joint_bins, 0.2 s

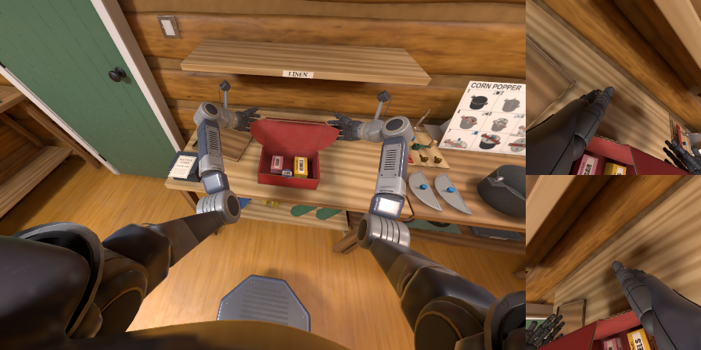R joints 14 49 -3 59 52 -75 48, 687 -146 203, 10 96 -27, 84 -23 -49, 28, tips 56 104 74, 26 140 101, 4 153 102, -18 145 98, -40 123 85. L joints -11 51 33 62 27 -79 42, 688 79 201, 10 -96 -27, -84 -22 49, 29, tips 55 -104 75, 27 -143 97, 4 -153 102, -17 -145 98, -40 -122 85. Torso joints 583. Base. Head 8 53. Camera 108 10 636, 59 8 -80, 14 -99 0

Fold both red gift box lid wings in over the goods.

126 127 127 129 129 125 128 72 128 128 128 128 128 128 128 128 128 128 128 128 128 128 128 126 128 127 127 129 125 129 78 128 128 128 128 128 128 128 128 128 128 128 128 128 128 128 128 128 128 128 128 128
